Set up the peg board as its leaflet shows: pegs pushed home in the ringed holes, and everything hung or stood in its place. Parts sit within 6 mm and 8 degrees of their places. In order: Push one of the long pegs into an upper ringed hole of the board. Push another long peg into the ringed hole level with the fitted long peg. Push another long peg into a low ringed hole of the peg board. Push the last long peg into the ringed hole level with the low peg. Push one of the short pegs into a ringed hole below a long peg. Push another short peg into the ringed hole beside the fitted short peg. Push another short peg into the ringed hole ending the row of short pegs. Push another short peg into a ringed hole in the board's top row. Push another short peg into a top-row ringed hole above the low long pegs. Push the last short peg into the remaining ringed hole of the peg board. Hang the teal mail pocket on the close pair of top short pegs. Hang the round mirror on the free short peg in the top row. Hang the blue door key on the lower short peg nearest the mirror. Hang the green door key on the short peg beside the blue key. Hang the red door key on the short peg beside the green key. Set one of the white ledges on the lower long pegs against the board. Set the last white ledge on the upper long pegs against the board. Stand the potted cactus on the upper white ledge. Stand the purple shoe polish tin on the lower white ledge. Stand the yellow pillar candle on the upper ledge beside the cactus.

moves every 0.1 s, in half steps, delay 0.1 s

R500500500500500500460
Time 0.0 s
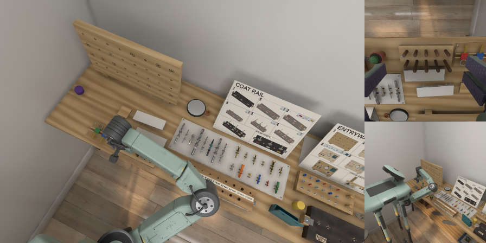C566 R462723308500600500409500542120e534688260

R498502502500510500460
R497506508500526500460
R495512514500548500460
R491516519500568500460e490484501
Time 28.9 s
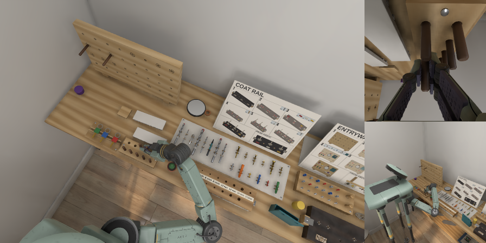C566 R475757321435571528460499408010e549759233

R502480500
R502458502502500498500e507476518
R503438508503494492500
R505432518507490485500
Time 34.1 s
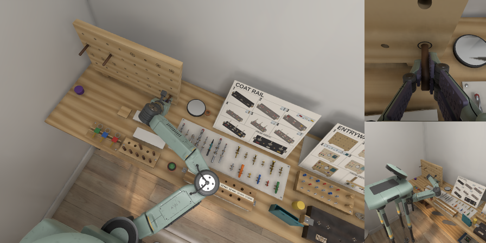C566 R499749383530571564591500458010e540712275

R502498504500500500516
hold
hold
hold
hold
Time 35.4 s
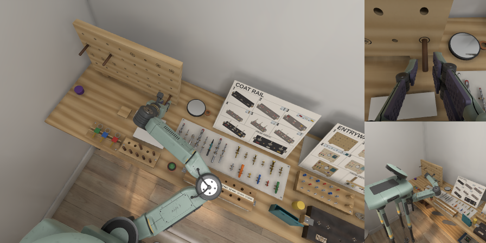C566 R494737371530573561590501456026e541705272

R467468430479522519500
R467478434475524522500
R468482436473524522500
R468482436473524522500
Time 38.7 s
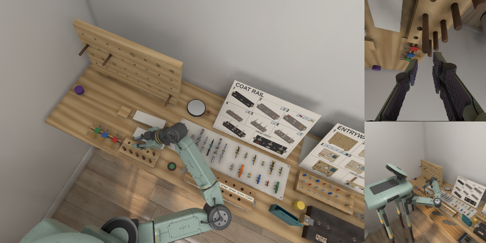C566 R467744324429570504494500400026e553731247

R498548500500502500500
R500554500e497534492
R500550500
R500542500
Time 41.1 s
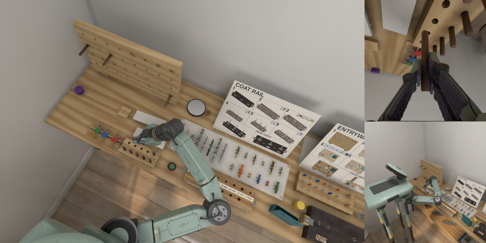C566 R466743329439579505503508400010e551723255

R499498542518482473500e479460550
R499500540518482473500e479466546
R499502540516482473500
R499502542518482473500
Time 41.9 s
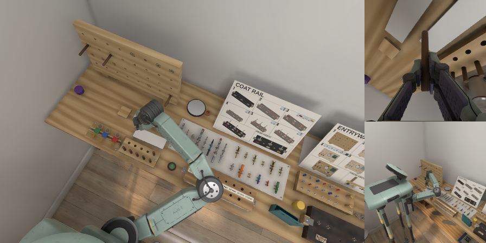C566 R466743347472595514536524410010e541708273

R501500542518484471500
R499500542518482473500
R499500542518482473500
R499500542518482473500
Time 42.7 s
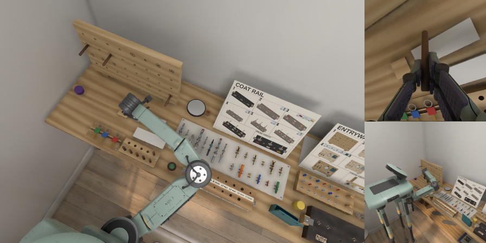C566 R466743365505593535568523430010e530696283

R499500542518482473500e475490522
R499500542518482473500e482506523
R499500542518480473500e484516525
R499498542516482473500e483510521
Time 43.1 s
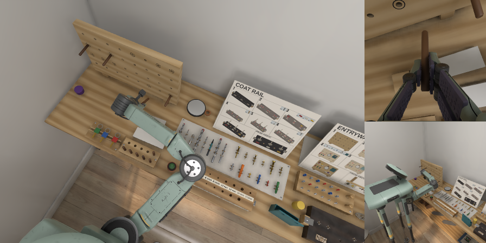C566 R465743374517586548581515443010e525696288

R499498542518482473500
R497498540516482473500
R498498534514484477500e489506513
R498500530513488481500e495526516
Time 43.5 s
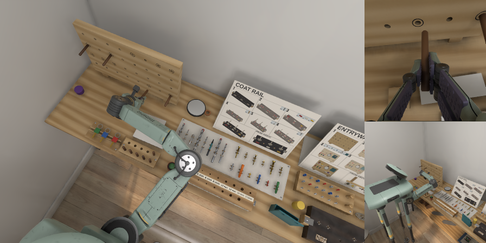C566 R465743382526576560589505455010e521696292

R500502524511490485500e497522512
R499500514507494491500
hold
hold
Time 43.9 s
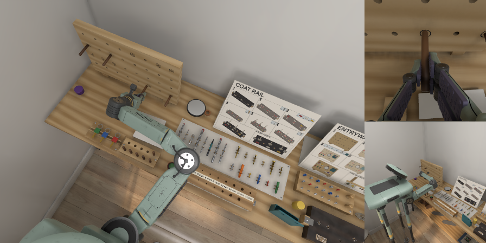C566 R465743386528570565591501459010e521699293

hold
R502514504
R505528508498502498500
R505532512
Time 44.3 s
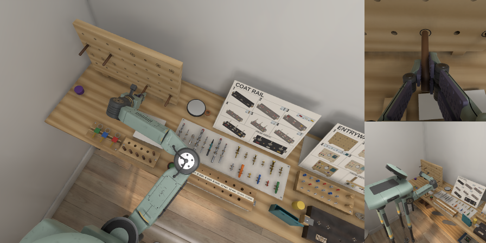C566 R466746387529571564591500459010e521700294

R507524514
R509514515
R507504516
R507500520
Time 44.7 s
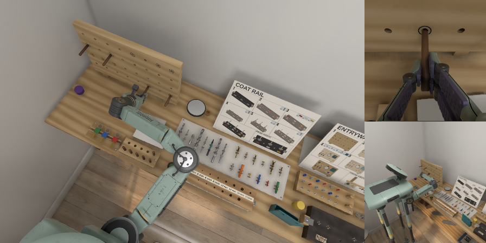C566 R467749390529571564591500458010e520702295

R512500525
R512500527
R510500523
R507498516
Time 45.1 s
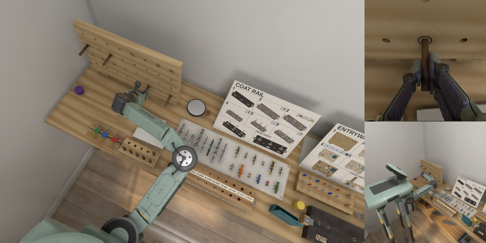C566 R469749395529571564591500458010e519703296

R505498510
R502500506
hold
hold
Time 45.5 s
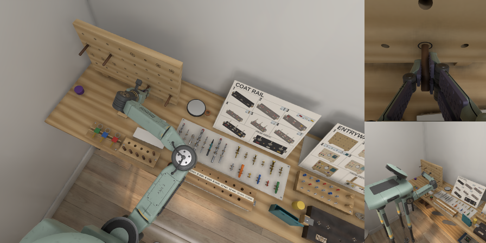C566 R470749396530571564591500458010e519704297

R502498502500500500516
hold
R500500500
hold
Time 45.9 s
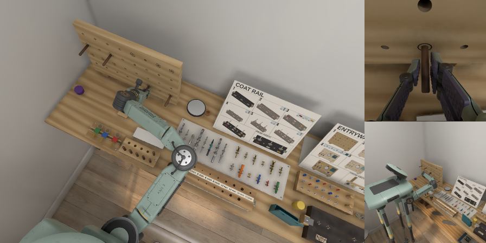C566 R470749396530571564591500458025e519703297

hold
hold
R498494494
R493482482
R486464467
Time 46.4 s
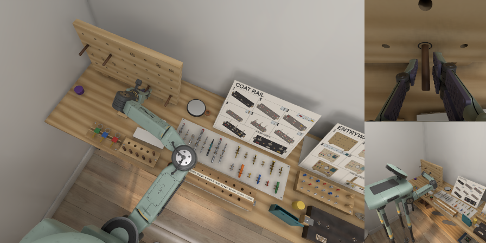C566 R469748395529571564591500458026e519702296

R479450453
R474450440496500502500
R473464426488500505500
R472486414479500509500
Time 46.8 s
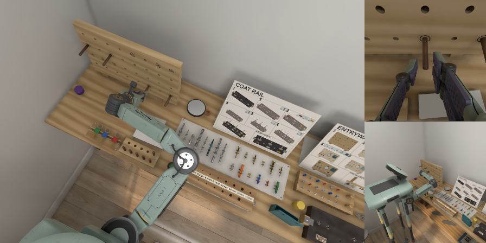C566 R464738382528573562591500459026e521696292

R472506406471500512500
R473518400467500514500
R473522400465500514500
R473524400465500514500
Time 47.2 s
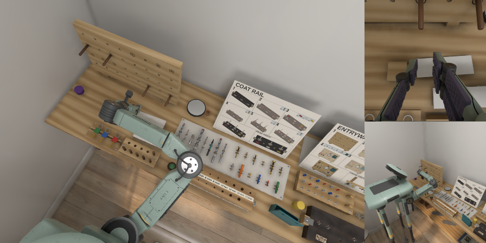C566 R458740362520587545591500459026e524696289

R473524398463500515500
R473522400465500514500
R473522400465500516500
R473522398465500516500
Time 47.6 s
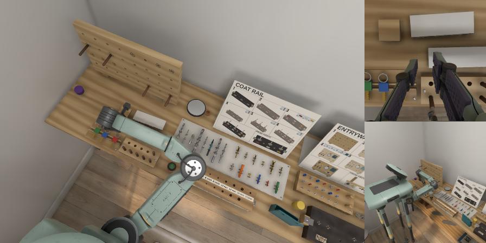C566 R453745341510597523591500459026e527699288

R475520403465500514500
R476518415469500512500e508528503
R482514437477500510500
R489508461484500507500
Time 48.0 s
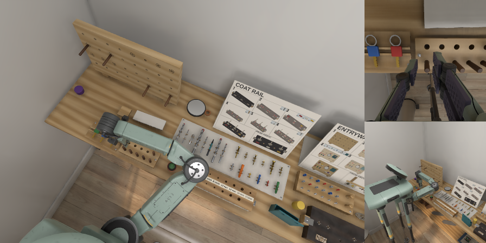C566 R448749324502600503591500459026e529704288

R495504482
hold
hold
hold
R500512502
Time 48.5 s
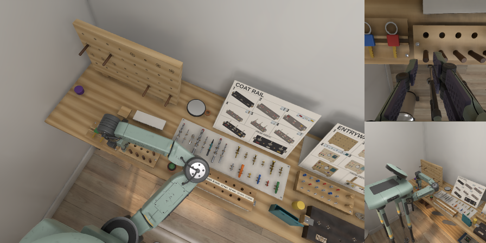C566 R447749322500600500591500459026e529705288

R500526502
R500540500
R502546500
R500542500
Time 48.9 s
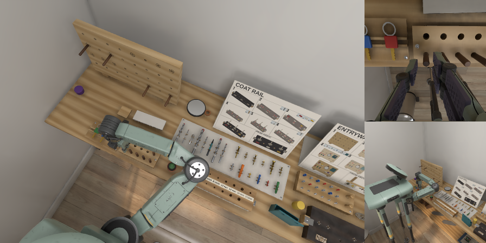C566 R447755322500600500591500459026e530708288

R500534500
R500518500
hold
hold
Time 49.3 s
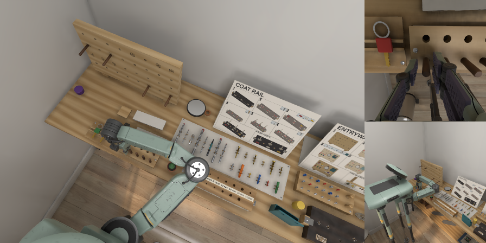C566 R447761322500600500591500459026e530710288

R500500500500500500474
hold
hold
hold
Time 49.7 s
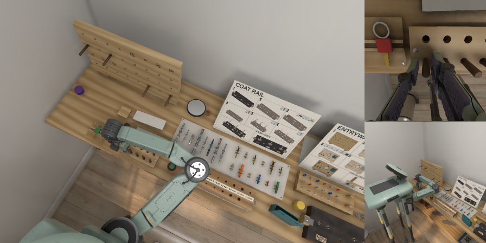C566 R447761322500600500591500459014e530711288

hold
hold
hold
hold
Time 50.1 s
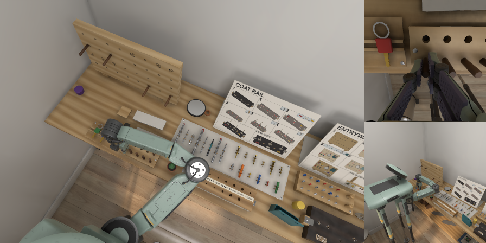C566 R447761322500600500591500459009e530711288

hold
hold
R500478500
R498454502
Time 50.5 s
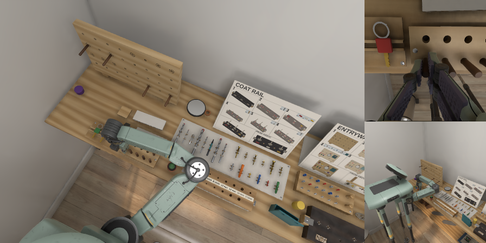C566 R447761322500600500591500459008e530710288

R493432513506500498500e484464505
R484426529512500495500e471456514
R470444554521500491500e454452527
R457466577531500486500e440454536
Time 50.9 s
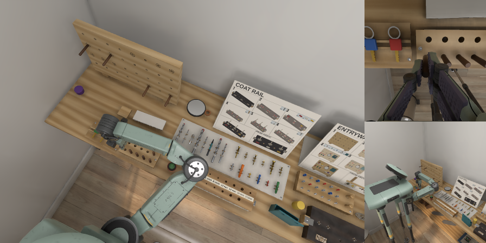C566 R445747326502600505591500459008e525701291

R452482589537500483500
R452488589539500483500
R452488589539500483500
R450488590539498485500
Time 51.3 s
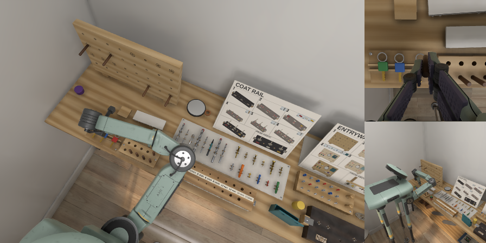C566 R435743344514594530591499459008e510692298

R450488592539498485500e430482531
R452488589539500485500e432510539
R452488587539500483500e428516539
R450490590539498483500
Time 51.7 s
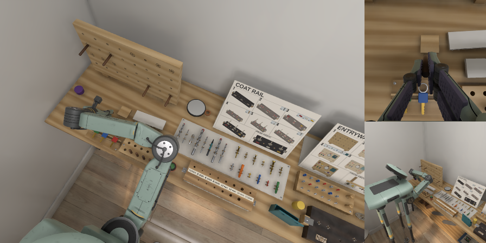C566 R425740363524581553591500459008e495692306

R450486590539498483500
R452486589539500483500
R452486587539500485500
R450488590539498483500
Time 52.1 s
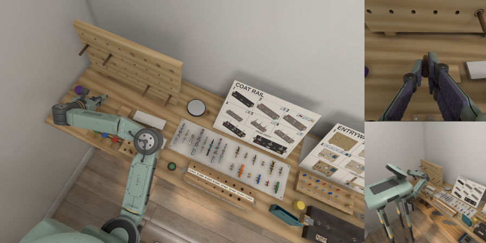C566 R415737382533560572591499459008e478692311

R450488588537498483500
R448488590539498483500
R450486588539498483500
R452488585539498483500e412532504
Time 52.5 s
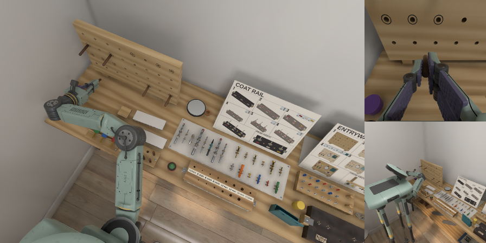C566 R404734401539535585591499458008e460698314

R453490581535498486500e412538500
R455490575533498486500
R462492565529498486500
R469494550523496488500
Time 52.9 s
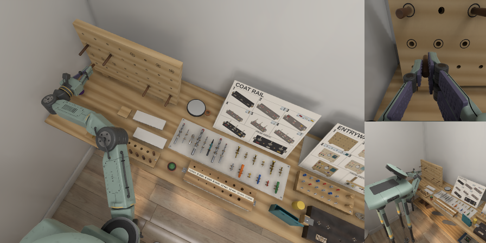C566 R395731417542509590591500458008e442707313

R482496527514496493500
R495500510
R500502502
hold
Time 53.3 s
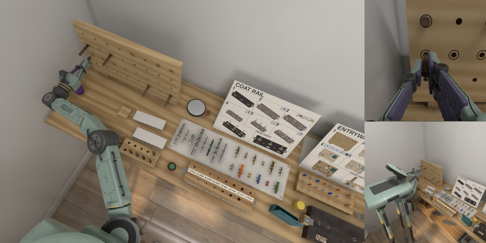C566 R392730422541500591591500459008e438711313

hold
hold
R505500510
R509500519
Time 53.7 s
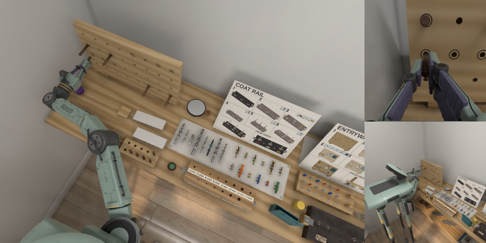C566 R393730423541500591591500459008e438711313

R509502521
R507502518
R509500521
R512500525
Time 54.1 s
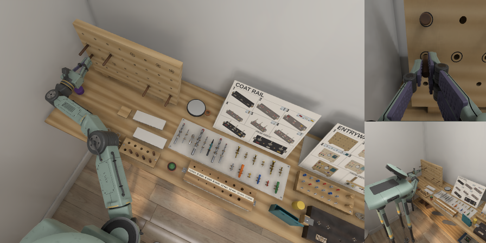C566 R394730427541500591591499459008e436713313

R512500527
R510500523
R507500518
R505500512
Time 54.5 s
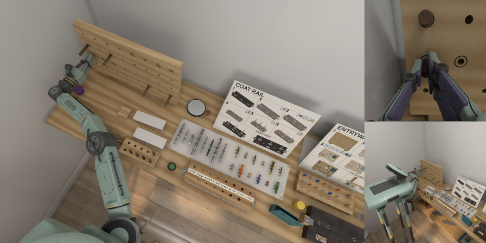C566 R397730432541500591591499459008e434716313

R502500506
hold
hold
R502500504500500502517
hold
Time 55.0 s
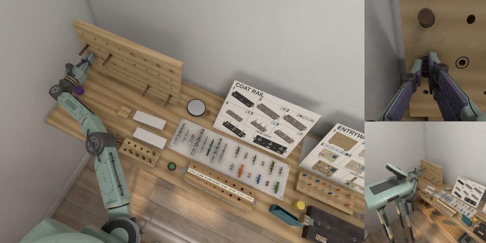C566 R397730433541500591591500459009e434716313

hold
hold
hold
hold
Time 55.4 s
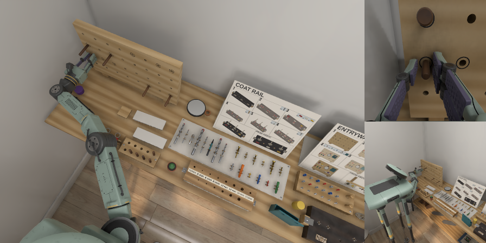C566 R397730433541500591591500459026e434717313

R495500490
R488500473
R481500449
R479500429496502500500
